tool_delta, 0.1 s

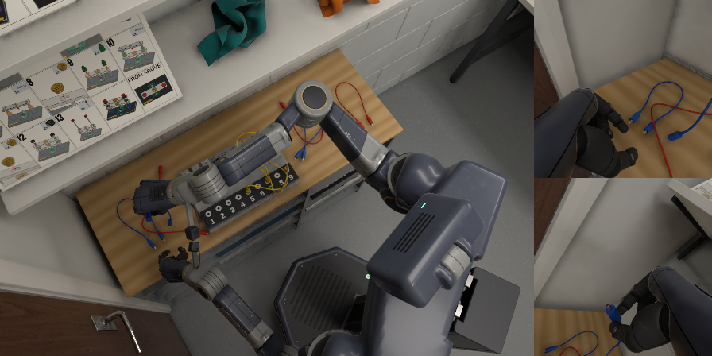R -288 1051 268, -30 95 -1, -95 -30 -3, 2, tips 16 34 124, 16 57 126, 7 45 63, -10 43 56, -22 42 52. L -280 1347 219, -13 79 60, 98 0 21, 12, tips 15 -28 124, 16 -65 125, 6 -43 74, -10 -40 66, -21 -40 59. Base. Camera 1444, 1 95 32, 100 -1 0

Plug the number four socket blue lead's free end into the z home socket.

R500504488500500500498t501508498i501492497m500500500r500500500l500500500 L484500520501500499499t500500500i500500500m500500500r500500500l500500499 B500500500
